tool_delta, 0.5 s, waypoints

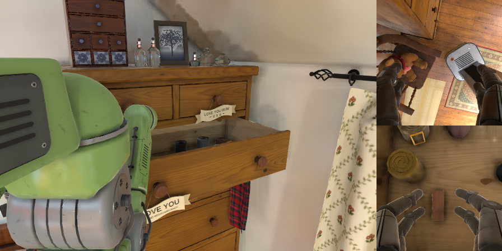R -191 399 759, -23 89 38, 85 0 52, 56, tips 19 -36 147, 18 36 147, -18 36 147, -18 -36 147. L -455 521 606, 8 99 8, 65 0 -76, 126, tips 18 74 147, 18 -74 147, -18 -74 147, -18 74 147. Camera 1608, 0 28 96, 100 -1 0

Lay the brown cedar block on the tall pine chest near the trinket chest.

R497501499500500500501t500500500i500500500m500500500r500500500 L501500500500500500500
